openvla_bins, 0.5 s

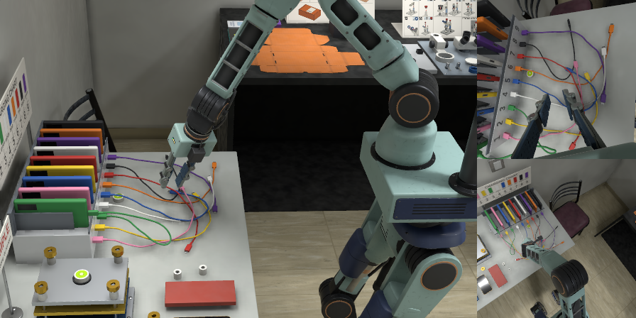R -166 51 1666, -37 63 68, 87 -3 50, 32. Base. Camera 1041, 4 -85 -53

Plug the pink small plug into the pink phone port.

146 125 149 194 147 144 60 128 128 128
